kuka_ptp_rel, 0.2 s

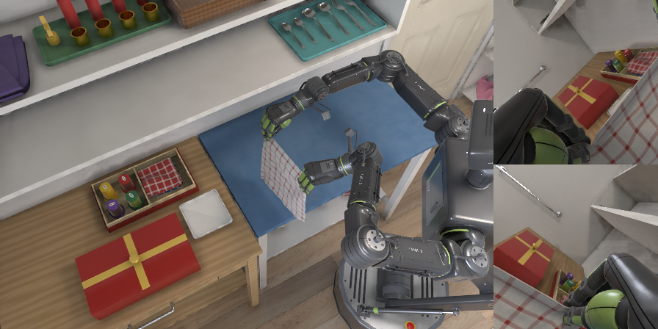R joints 103 46 -95 87 98 -28 1, 636 -119 1092, 37 33 -87, 65 57 50, 0, tips 13 39 126, 21 52 126, 4 50 126, -12 47 122, -28 49 110. L joints 116 16 -96 112 58 -105 109, 492 37 1091, 36 12 -93, -87 -30 -38, 0, tips 15 -37 126, 23 -49 125, 4 -48 126, -12 -47 122, -28 -49 109. Torso joints 374. Base. Camera 488 698 2206, 15 -52 -84, -97 -22 -4

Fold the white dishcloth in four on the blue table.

R: GRIP(0.3)
